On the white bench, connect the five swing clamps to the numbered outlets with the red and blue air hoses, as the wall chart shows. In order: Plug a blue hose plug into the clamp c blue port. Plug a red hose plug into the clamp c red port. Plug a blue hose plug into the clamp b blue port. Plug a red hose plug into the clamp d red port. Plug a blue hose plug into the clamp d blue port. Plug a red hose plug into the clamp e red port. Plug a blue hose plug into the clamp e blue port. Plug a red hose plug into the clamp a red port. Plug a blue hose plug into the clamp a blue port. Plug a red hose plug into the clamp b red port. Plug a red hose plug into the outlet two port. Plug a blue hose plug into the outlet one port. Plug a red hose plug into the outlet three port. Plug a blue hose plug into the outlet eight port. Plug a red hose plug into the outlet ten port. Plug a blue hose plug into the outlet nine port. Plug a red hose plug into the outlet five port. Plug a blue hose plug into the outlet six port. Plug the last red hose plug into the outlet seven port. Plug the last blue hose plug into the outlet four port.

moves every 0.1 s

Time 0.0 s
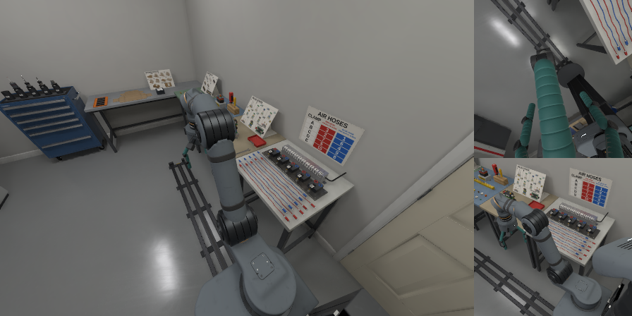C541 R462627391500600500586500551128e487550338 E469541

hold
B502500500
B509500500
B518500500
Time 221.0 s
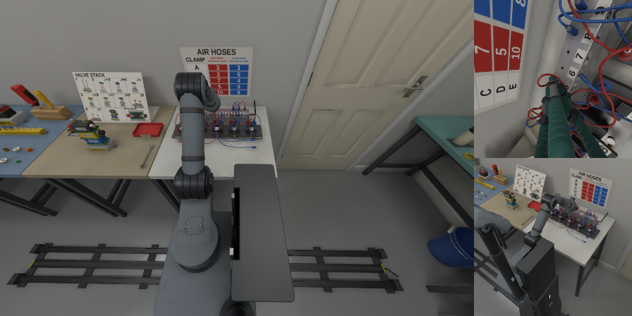C552 R467646468500568573585538464015e467561366 E411552

R500511499
R500513499
R500514499
R500516499
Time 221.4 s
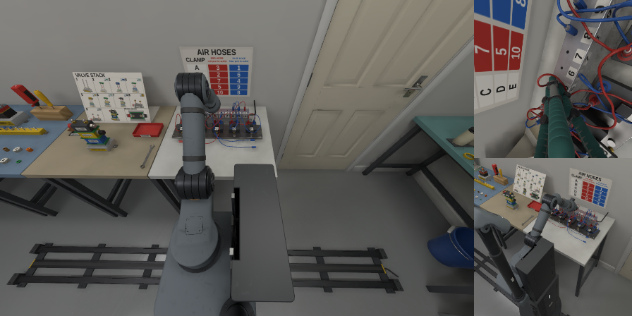C552 R467647468500567574585539465015e467562367 E411552

R500518499
R500520499
R500519499
R500521499
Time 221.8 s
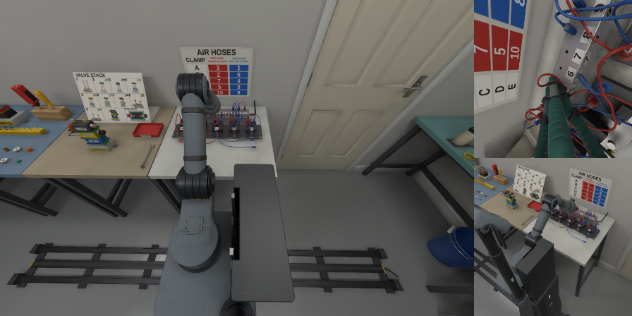C552 R467648469500566575585539466015e467562368 E411552

R500523499
R500503503499500500500
hold
hold
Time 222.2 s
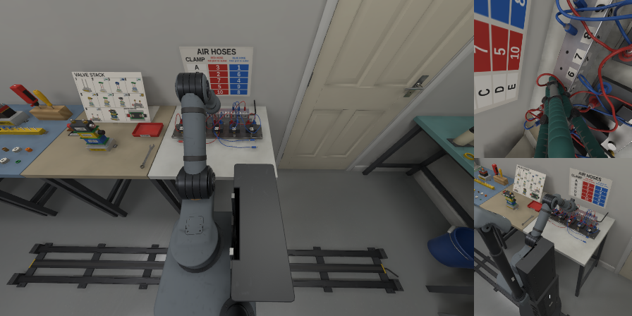C552 R467648468500567575586539465015e467562367 E411552

hold
hold
hold
R500501502
R500500502
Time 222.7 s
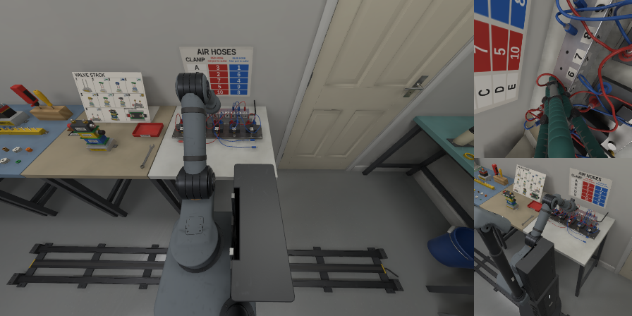C552 R467648468500567574586539465015e467562367 E411552

hold
hold
R500499501501500500510
R500499500501500500506
hold
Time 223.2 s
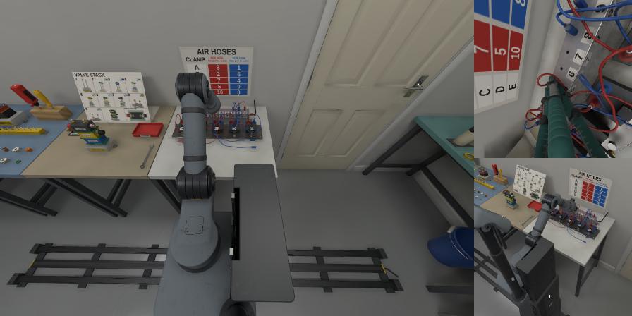C552 R467648468500566575586539466020e467562366 E411552

hold
hold
hold
hold
R500498497
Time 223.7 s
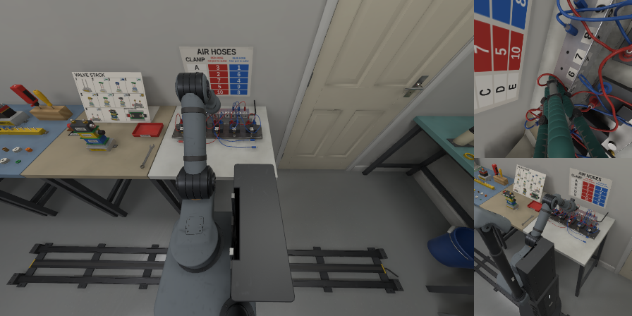C552 R467648468500566575586539466021e467562366 E411552

R500494494
R500491490
R500488487499500500500
R502483482496498497500
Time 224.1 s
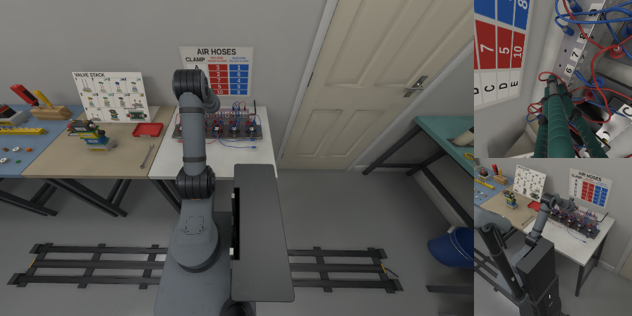C552 R467643463500567574586538466022e467558362 E411552

R505479477493494494500
R510479473488489489500
R519482472483485484500
R523485472480483482500
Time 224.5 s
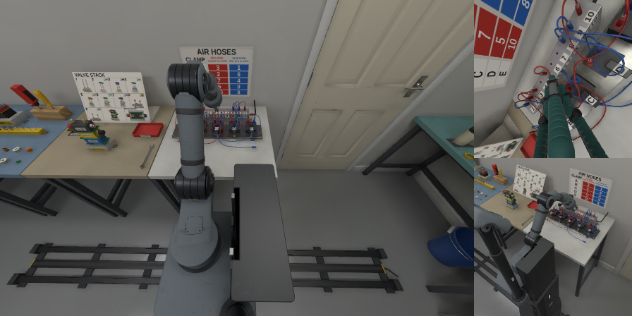C552 R473634451502580560596515477022e469551354 E411552

R525489471479482481500
R526494471479482481500
R525498471479483481500
R523503471480483481500
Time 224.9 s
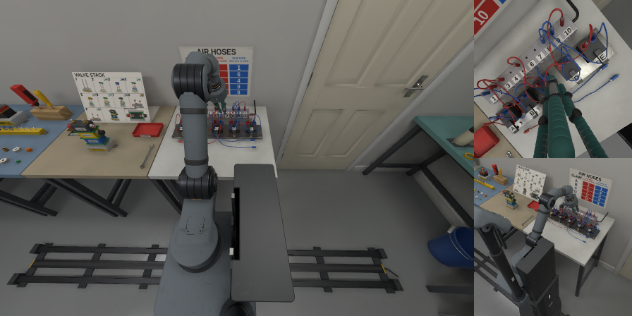C552 R483632438513592536599485504022e471551354 E411552

R523506472480483481500
R523509472479483481500
R522511473479483481500
R520513473479482481500
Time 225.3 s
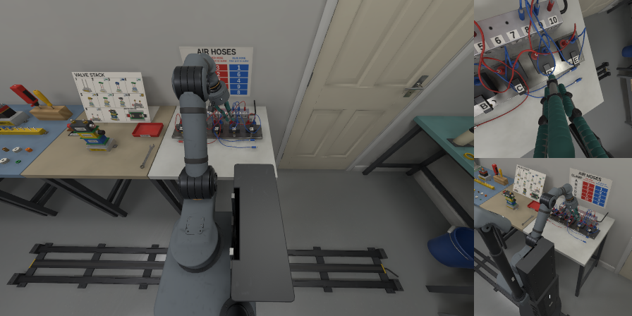C552 R493636426533594514586465536022e470554358 E411552

R519515474479482481500
R518518475480483481500
R518521476480483480500
R517523478480482480500
